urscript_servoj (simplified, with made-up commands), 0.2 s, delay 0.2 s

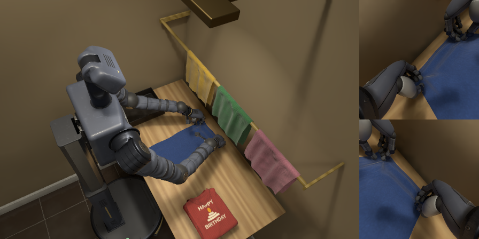R joints 30 9 -38 51 24 -30 5, 627 -94 813, 8 6 -99, 93 34 10, 3, tips 16 42 121, 21 57 124, 4 64 124, -12 61 121, -28 63 109. L joints 28 8 -36 54 15 -32 13, 622 96 814, 9 -5 -100, -96 27 -10, 10, tips 16 -38 122, 21 -62 124, 4 -65 125, -12 -62 121, -28 -64 109. Torso joints 881. Base. Camera -52 -693 2248, 33 49 -81, 86 -50 4
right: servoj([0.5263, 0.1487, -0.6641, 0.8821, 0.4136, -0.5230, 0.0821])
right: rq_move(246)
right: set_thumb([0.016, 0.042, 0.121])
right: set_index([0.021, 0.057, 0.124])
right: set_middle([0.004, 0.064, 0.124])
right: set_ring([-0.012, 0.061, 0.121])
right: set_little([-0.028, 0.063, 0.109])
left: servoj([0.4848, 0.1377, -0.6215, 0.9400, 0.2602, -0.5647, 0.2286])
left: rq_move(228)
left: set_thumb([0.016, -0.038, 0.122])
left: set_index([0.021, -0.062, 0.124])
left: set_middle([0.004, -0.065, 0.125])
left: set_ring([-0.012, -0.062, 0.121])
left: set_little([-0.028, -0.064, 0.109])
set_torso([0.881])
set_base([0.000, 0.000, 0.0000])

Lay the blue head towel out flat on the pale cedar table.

right: servoj([0.5300, 0.1459, -0.6652, 0.8735, 0.4174, -0.5223, 0.0794])
right: rq_move(228)
right: set_thumb([0.015, 0.036, 0.123])
right: set_index([0.021, 0.059, 0.124])
right: set_middle([0.004, 0.062, 0.125])
right: set_ring([-0.012, 0.057, 0.121])
right: set_little([-0.028, 0.059, 0.109])
left: servoj([0.4873, 0.1359, -0.6227, 0.9289, 0.2631, -0.5580, 0.2257])
left: rq_move(178)
left: set_thumb([0.014, -0.021, 0.126])
left: set_index([0.021, -0.066, 0.125])
left: set_middle([0.004, -0.066, 0.125])
left: set_ring([-0.012, -0.066, 0.121])
left: set_little([-0.028, -0.067, 0.109])
set_base([0.000, 0.000, -0.0001])
